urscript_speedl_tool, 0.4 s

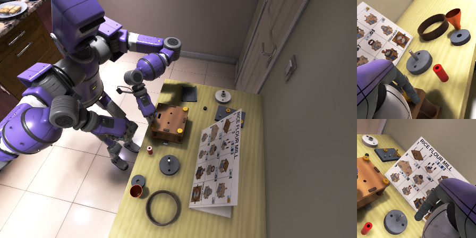R -202 623 333, 0 100 0, 99 0 13, 28, tips 15 17 124, 15 76 125, 6 44 74, -10 40 66. L -146 811 533, 0 100 -1, -57 1 82, 24, tips 15 -19 125, 17 -72 125, 7 -44 74, -10 -40 66. Base. Camera 1786, 1 83 55, 100 -1 0

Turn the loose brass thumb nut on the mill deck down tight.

speedl(in_tool([0.000, 0.000, 0.000, 0.00, 0.00, 0.00]), a=5) # right
rq_move(181) # right
set_thumb([0.000, 0.000, 0.000]) # right
set_index([0.000, 0.000, 0.000]) # right
set_middle([0.000, 0.000, 0.000]) # right
set_ring([0.000, 0.000, 0.000]) # right
speedl(in_tool([0.021, 0.004, 0.001, 0.00, 0.01, 0.02]), a=5) # left
rq_move(183) # left
set_thumb([0.000, 0.000, 0.000]) # left
set_index([-0.005, -0.006, -0.001]) # left
set_middle([0.000, 0.000, 0.000]) # left
set_ring([0.000, 0.000, 0.000]) # left
set_base([0.000, 0.001, 0.001])
